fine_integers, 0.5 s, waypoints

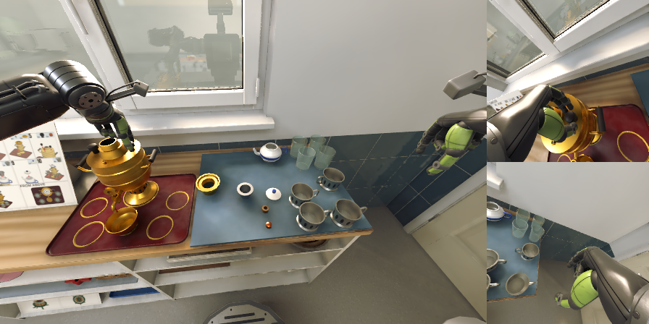R 341 -441 303, -1 -1 -100, 88 -48 0, 38, tips 15 10 124, 15 84 125, 6 43 74, -10 40 66, -22 39 60. L 552 297 246, -1 0 -100, -89 -45 0, 26, tips 15 -26 124, 23 -67 125, 6 -67 125, -10 -40 66, -21 -39 59. Base. Head -6 42. Camera 104 -9 544, 74 -7 -67, -10 -100 0
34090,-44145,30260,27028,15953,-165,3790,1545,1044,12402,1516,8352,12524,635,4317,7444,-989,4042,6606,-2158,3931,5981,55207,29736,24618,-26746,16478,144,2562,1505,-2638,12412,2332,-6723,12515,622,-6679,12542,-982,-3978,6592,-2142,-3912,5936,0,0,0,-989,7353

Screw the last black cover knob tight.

34075,-44162,30253,27033,15954,-162,3813,1543,1054,12403,1545,8323,12524,636,4318,7455,-992,4049,6558,-2137,3932,5993,55207,29772,24582,-23907,20426,144,329,1621,-4337,11940,2231,-5888,12317,624,-5721,12249,-982,-3978,6293,-2042,-3913,5637,3,6,0,-989,7353
